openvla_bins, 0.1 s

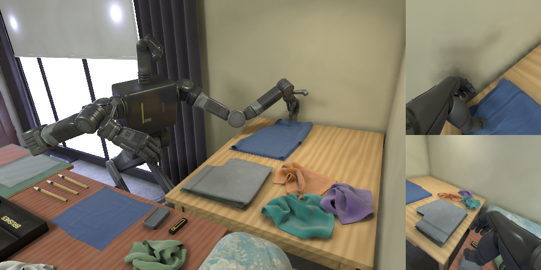R -173 70 930, 34 68 65, 90 -3 -44, 45, tips 15 17 124, 21 77 125, 4 77 125, -13 77 122, -28 79 109. L 524 -115 1614, 9 90 42, -59 39 -71, 62, tips 15 -8 124, 21 -85 125, 4 -85 125, -13 -86 122, -27 -88 109. Base. Camera 1413, -7 -92 -40

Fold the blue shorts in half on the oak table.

128 128 128 128 128 128 120 128 128 128 128 128 128 128 128 128 128 128 128 128 128 128 129 130 129 128 128 128 165 128 128 128 128 128 128 128 128 128 128 128 128 128 128 128 128 128 128
